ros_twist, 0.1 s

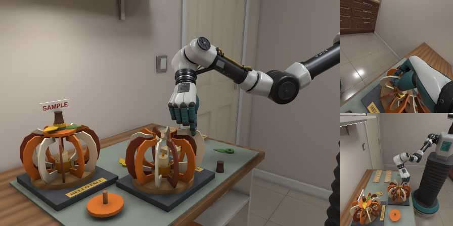R 608 -207 185, -11 15 -98, 56 82 7, 0, tips 15 37 124, 16 53 126, 7 45 66, -10 42 58, -22 41 53. Base. Camera 913 444 422, -33 -91 -25, -94 34 1

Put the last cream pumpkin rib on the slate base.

twist: {linear: {x: 0.022, y: -0.006, z: 0.001}, angular: {x: 0.01, y: 0.00, z: -0.13}}
gripper: {position: 0.000}
thumb: {thumb_x: 0.000, thumb_y: 0.000, thumb_z: 0.000}
index: {index_x: 0.000, index_y: 0.000, index_z: 0.000}
middle: {middle_x: 0.000, middle_y: 0.000, middle_z: 0.000}
ring: {ring_x: 0.000, ring_y: 0.000, ring_z: 0.000}
little: {little_x: 0.000, little_y: 0.000, little_z: 0.000}
cmd_vel: {linear: {x: 0.000, y: 0.000}, angular: {z: 0.00}}
